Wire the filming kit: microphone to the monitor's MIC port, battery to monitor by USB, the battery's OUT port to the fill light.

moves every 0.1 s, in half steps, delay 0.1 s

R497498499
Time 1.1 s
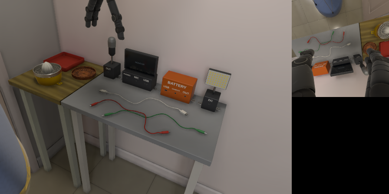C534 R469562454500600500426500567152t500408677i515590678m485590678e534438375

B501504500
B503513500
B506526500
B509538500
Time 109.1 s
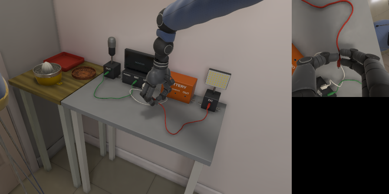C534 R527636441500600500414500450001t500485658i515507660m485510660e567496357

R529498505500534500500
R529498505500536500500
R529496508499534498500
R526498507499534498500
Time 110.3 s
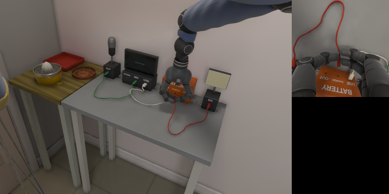C534 R548636446500600500404500527001t500485658i515507660m485510660e569501352

R530512517500524500500
R527520521501518497500
R524524520501512497500
R522522519500510500500
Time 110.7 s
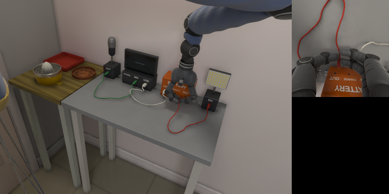C534 R555641450500600500409500540001t500485658i515507660m485510660e567505354

R515516516500506500500
R506508510502504499500
R502502503
hold
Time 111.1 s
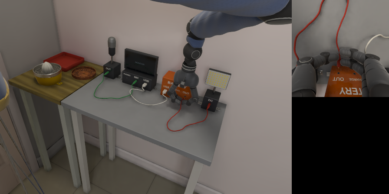C534 R557644452500600500410500544001t500485658i515507660m485510660e566508356

hold
Rm500496498
Rt500504498i500496498
R498496504t500505498
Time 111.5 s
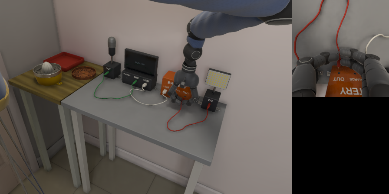C534 R557644452500600500410500544001t500485658i515507660m485510660e566508356

R499496506502498499500i500495498m500495498
R498496508t500506497i500495497m500495497
R500496507502500499500t500506497i500494497m500494497
R501496509502500499500t500507496
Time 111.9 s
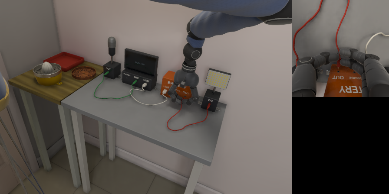C534 R558643454500600501410500543000t500485659i515506660m485510660e566508357

R501498509m500494497
R500498507t500508496i500494497m500493497
R500496507i500493496m500493496
R501496509t500509495
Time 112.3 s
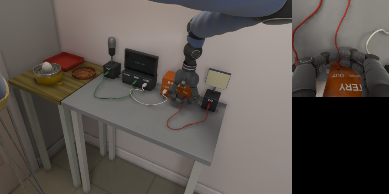C534 R558644456500600502410500543000t500486659i515506660m485509660e566508358

R501496509m500492496
R500496507i500493496
R500496507
R501496509
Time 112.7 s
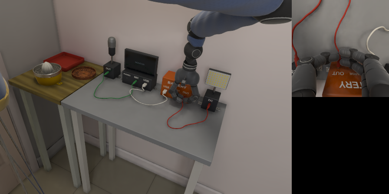C534 R559644457500600501410500543000t500486659i515506660m485509660e565508359

R502496511
R503496512
R506496513e495498518
R507496515
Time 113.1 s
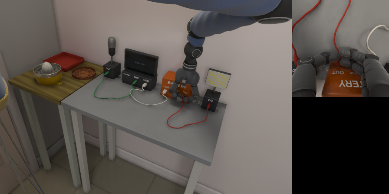C534 R559644458500600501410500543000t500486659i515505660m485509660e565508361

R505494516
R504496514502500499500
R504496514
R497496499500500500500
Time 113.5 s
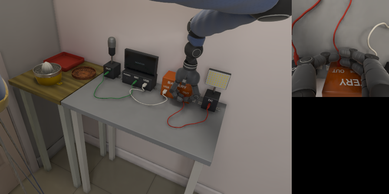C534 R560644459501600502410500543000t500486659i515505660m485509660e564508361

hold
hold
hold
hold
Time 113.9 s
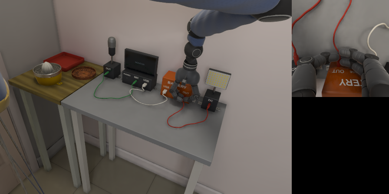C534 R560644459501600502410500543000t500486659i515505660m485509660e565508361

hold
R497496499
R496496498
hold
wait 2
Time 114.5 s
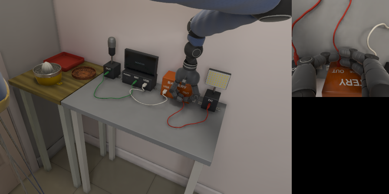C534 R560643458500600502410500543000t500486659i515505660m485509660e565507361

hold
Rm500493496
Rt500501500i500503501m500501501
R497498499t500487506i500521507m500518507
Rt500475509i500531509m500523508
Rt500474507i500530507m500528507
Ri500519503
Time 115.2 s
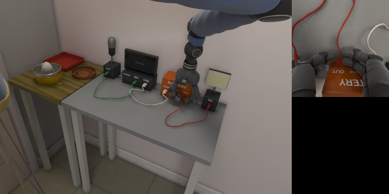C534 R560644458500600502410500543025t500475664i515521666m485522666e565508361

R497496499
R496490498t500498500
R494482494
R491470486
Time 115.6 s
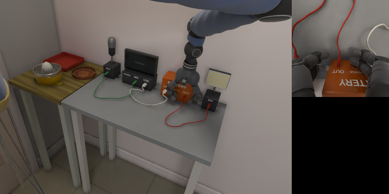C534 R560643458500600502410500543059t500458667i515540669m485540669e565507360

R487458475
R480442465
R478430457
R477422456e516456462
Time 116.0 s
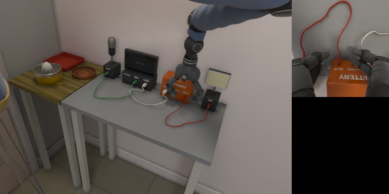C534 R557635453501600502410500543059t500458667i515540669m485540669e568502354

R478416457497500499500
R478418462496500500500
R480428468
R486446478497500502500e506468480
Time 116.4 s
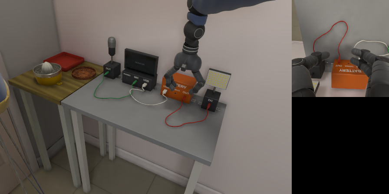C534 R553618444502600502410501543059t500458667i515540669m485540669e571492344

R490466485e499468498
R494482494e500478500
hold
hold
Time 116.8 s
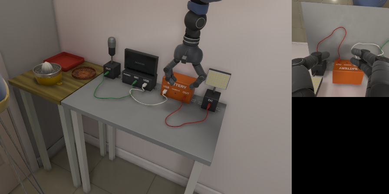C534 R551610440501600501410500543059t500458667i515540669m485540669e572485341

hold
hold
hold
hold
